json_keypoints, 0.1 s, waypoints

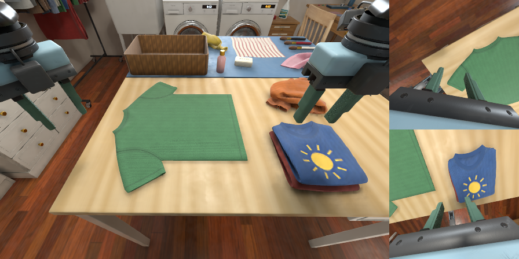R 453 -225 970, 0 -1 -100, 0 -100 1, 50. L 460 267 957, -1 0 -100, 76 -65 0, 50. Base. Camera 232 2 1173, 67 1 -75, 2 -100 0
{"right": {"points": [453.7, -223.7, 1090.1, 453.3, -189.6, 969.8, 453.3, -259.6, 970.3]}, "left": {"points": [461.5, 267.2, 1077.0, 487.0, 244.3, 956.8, 433.9, 289.3, 957.1]}, "base": [0.0, 0.0, 0.000]}

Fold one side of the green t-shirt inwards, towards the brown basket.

{"right": {"points": [453.3, -224.5, 1090.1, 453.0, -190.2, 969.9, 453.1, -260.3, 970.3]}, "left": {"points": [461.5, 265.9, 1077.4, 486.8, 243.4, 957.1, 433.7, 288.3, 957.7]}, "base": [11.9, 23.9, 0.000]}
